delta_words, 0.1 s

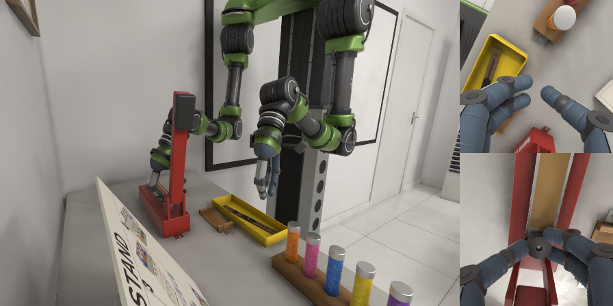R -178 281 615, 0 100 1, 66 -1 75, 15, tips 0 -16 143, 12 16 145, -12 17 145. L 88 209 498, 0 100 0, -45 0 -89, 9, tips 0 13 145, 12 -12 146, -12 -13 146. Base. Camera 1176, 1 23 97, 100 -2 0

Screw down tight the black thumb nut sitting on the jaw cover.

R left 1 up 1 cw 13 close 15t500531482i500474488m500473487 L right 0 open 1t500500500i500500500m500500500 B500500500
